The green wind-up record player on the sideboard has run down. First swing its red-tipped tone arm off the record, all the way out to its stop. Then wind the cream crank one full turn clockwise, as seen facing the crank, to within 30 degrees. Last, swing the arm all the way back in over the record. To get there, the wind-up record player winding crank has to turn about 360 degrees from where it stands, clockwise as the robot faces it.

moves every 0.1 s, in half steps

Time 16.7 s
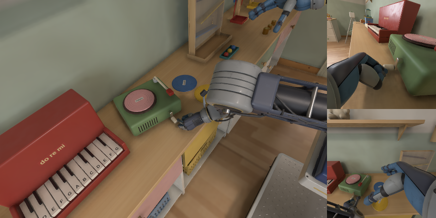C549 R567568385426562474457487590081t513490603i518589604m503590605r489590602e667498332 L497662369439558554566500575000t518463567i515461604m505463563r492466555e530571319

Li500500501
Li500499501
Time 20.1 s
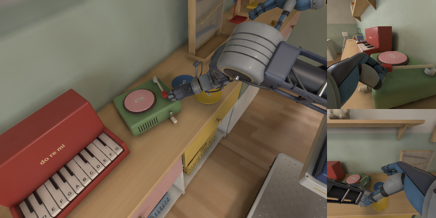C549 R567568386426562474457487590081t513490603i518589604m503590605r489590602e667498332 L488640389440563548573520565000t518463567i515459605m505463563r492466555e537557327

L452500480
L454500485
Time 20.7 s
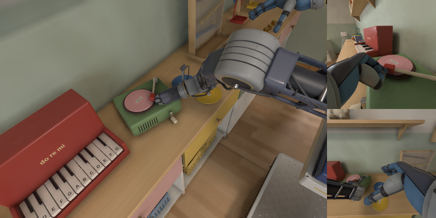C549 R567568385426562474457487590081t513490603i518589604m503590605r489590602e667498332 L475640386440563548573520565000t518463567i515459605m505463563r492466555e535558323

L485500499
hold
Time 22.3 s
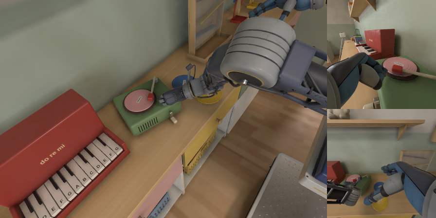C549 R567568385426562474457487590081t513490603i518589604m503590605r489590602e667498332 L481633378442564550576520562000t518463567i514459605m505463563r492466555e536549316

L531450435500506500500e517442448
L531444430500508500500e524438445
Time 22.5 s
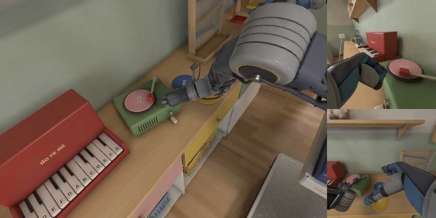C549 R567568385426562474457487590081t513490603i518589604m503590605r489590602e667498332 L485628372443564552577520560000t518463567i514460605m505463563r492466555e538542310

L535438430498508499500e533432443
L538438434499508497500
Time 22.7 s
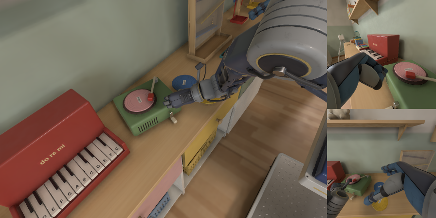C549 R567568385426562474457487590081t513490603i518589604m503590605r489590602e667498332 L488621364445564553579520558000t518463567i514460605m505463563r492466555e542534304

L535444444501506498500
L530452455500506500500
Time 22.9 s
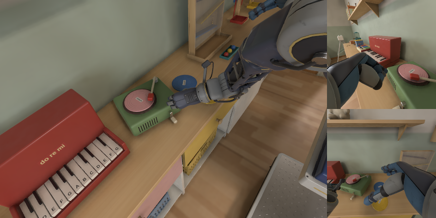C549 R567568385426562474457487590081t513490603i518589604m503590605r489590602e667498332 L492615358446565555581519556000t518463567i514460605m505463563r492466555e548526298

L523466469
L514480480
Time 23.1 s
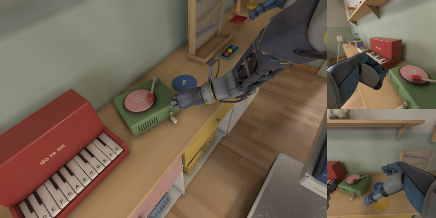C549 R567568385426562474457487590081t513490603i518589604m503590605r489590602e667498332 L494611355447565555582520554000t518463567i514460605m505463563r492466555e552521295

L507492490
hold
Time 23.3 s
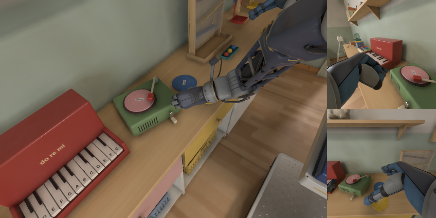C549 R567568385426562474457487590081t513490603i518589604m503590605r489590602e667498332 L495610353447565555581520555000t518463567i514460605m505463563r492466555e554520295

hold
hold
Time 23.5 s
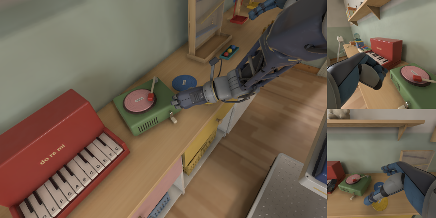C549 R567568385426562474457487590081t513490603i518589604m503590605r489590602e667498332 L495610353447565555581520555000t518463567i514460605m505463563r492466555e554520295

hold
hold
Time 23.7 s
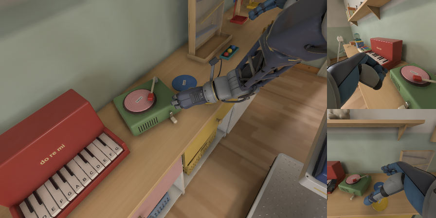C549 R567568385426562474457487590081t513490603i518589604m503590605r489590602e667498332 L495610353447565555581520555000t518463567i514460605m505463563r492466555e554520295

L502500501
hold
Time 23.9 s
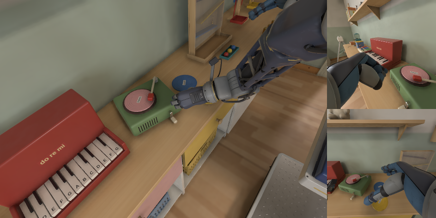C549 R567568385426562474457487590081t513490603i518589604m503590605r489590602e667498332 L495610354447565555581520555000t518463567i514460605m505463563r492466555e554520295

hold
hold
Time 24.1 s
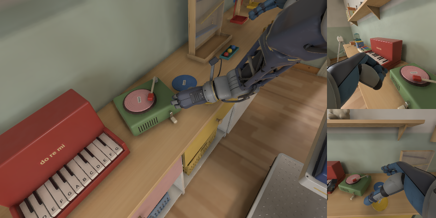C549 R567568385426562474457487590081t513490603i518589604m503590605r489590602e667498332 L495610354447565555581520555000t518463567i514460605m505463563r492466555e554520295

hold
hold
